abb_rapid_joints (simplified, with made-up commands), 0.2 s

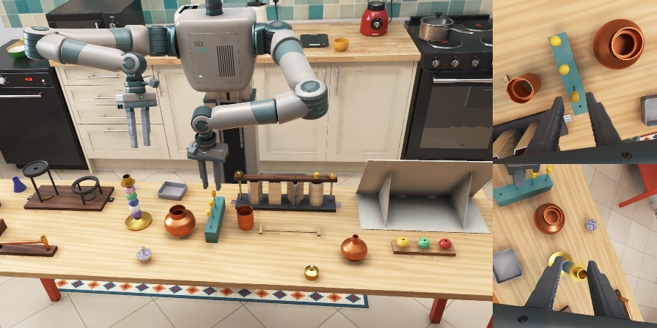R joints 111 48 -106 137 -106 77 34, 532 -198 319, 42 4 -91, 77 -54 33, 39. L joints 83 21 -95 105 -99 85 76, 547 30 157, 0 0 -100, -16 -99 0, 36. Torso joints 746. Base. Camera 1675 326 1049, -81 -12 -57, -11 99 -6
T_ROB_R: MoveAbsJ [110.9,48.0,-106.2,136.7,-106.3,76.7,33.7], v10, fine, tool0;
T_ROB_R: g_MoveTo 39.1;
T_ROB_L: MoveAbsJ [82.9,20.9,-94.8,104.9,-98.7,84.5,75.6], v10, fine, tool0;
T_ROB_L: g_MoveTo 35.6;
Set_torso [745.6];
Set_base [0.0,0.0,0.0];

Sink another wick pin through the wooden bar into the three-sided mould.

T_ROB_L: MoveAbsJ [81.5,20.8,-95.6,104.4,-100.3,83.6,75.4], v30, fine, tool0;
Set_base [0.1,0.0,0.0];
